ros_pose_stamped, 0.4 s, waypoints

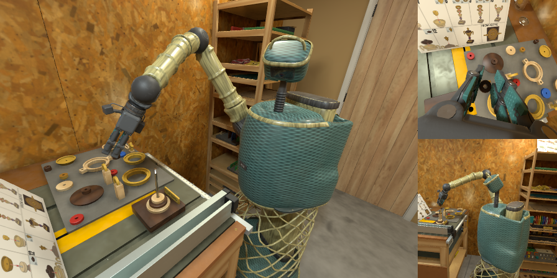R 747 30 1096, 54 -4 -84, -9 -100 0, 25. Base. Camera 658 668 1401, -34 -84 -41, -93 36 4
pose: {position: {x: 0.7468, y: 0.0298, z: 1.0965}, orientation: {x: 0.958, y: -0.042, z: 0.283, w: 0.010}}
gripper: {position: 0.0248}
base: {forward: 0.0000, left: 0.0000, turn_left: 0.000}

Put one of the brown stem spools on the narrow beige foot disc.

pose: {position: {x: 0.6309, y: 0.1413, z: 1.1181}, orientation: {x: 0.960, y: 0.022, z: 0.279, w: -0.011}}
gripper: {position: 0.0000}
